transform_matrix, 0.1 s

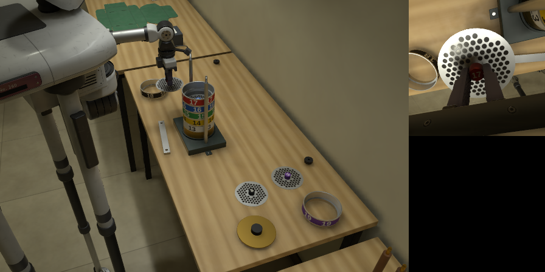R 643 200 172, 0 -1 -100, -35 -94 0, 20. Base. Camera -131 -947 1034, 49 58 -65, 76 -64 0
matrix: 0.937 -0.350 0.001 0.643 -0.350 -0.937 -0.005 0.200 0.003 0.005 -1.000 0.172; gripper: 0.020
base: 0.000 0.000 0.000

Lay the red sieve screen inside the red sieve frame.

matrix: 0.937 -0.349 0.001 0.629 -0.349 -0.937 -0.005 0.191 0.002 0.005 -1.000 0.211; gripper: 0.000
